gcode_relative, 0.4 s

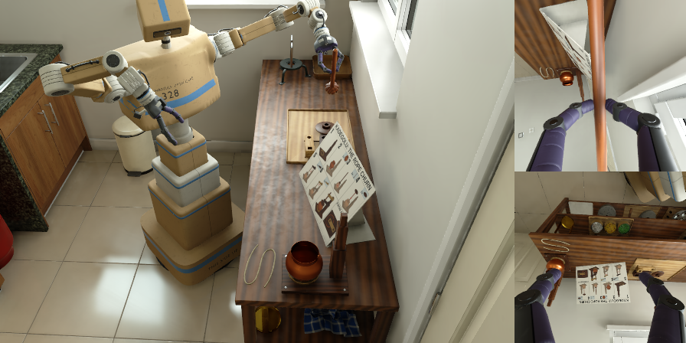R 399 -217 384, 37 38 -85, -72 70 0, 115, tips 0 -66 146, 0 65 147. L 547 440 436, 75 -36 -56, 54 82 20, 11, tips 0 13 145, 0 -14 146. Base. Camera 1544 -818 1273, -58 49 -65, 66 75 -3

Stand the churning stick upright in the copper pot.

T1 G91 G1 X-0.1 Y-0.3 Z0.0
T2 G91 G1 X19.8 Y-92.7 Z14.5 A-6.2 B-5.2 C-0.9 S0.0
